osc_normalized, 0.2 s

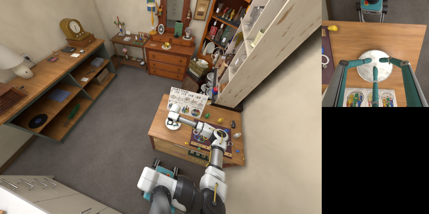R 528 85 921, 1 0 -100, 42 91 0, 27, tips 0 -20 200, 17 10 200, -17 10 200. Base. Camera 46 25 1971, 51 20 -84, 37 -93 0

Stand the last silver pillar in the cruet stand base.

[-0.087, -0.349, 0.000, 0.002, 0.001, 0.020, 0.68, 0.000, 0.000, 0.000, 0.000, 0.000, 0.000, 0.000, 0.000, 0.000, 0.000, 0.000, 0.000]
